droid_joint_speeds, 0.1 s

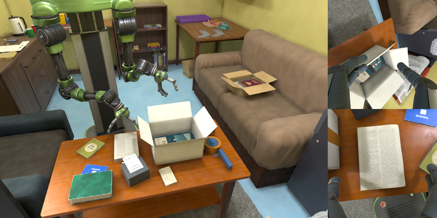R joints -41 -6 108 6 -58 134, 442 43 91, 40 -13 -91, -23 -97 3, 126, tips 0 -96 131, 12 95 133, -12 96 133. L joints 3 -14 141 -47 -67 -142, 449 371 303, 39 42 -82, 55 61 57, 67, tips 0 42 146, 12 -41 147, -12 -42 147. Torso joints 460. Base. Camera 1460 -109 956, -75 32 -58, 40 92 -2

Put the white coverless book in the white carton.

[0.09, 0.02, -0.42, 0.12, 0.39, -0.18, 0.00, 0.000, 0.000, 0.000, 0.000, 0.000, 0.000, 0.000, 0.000, 0.000, 0.00, 0.00, 0.00, 0.00, 0.00, 0.00, 0.47, 0.000, 0.000, 0.000, 0.000, 0.000, 0.000, 0.000, 0.000, 0.000, 0.000, 0.000, 0.000, 0.00]
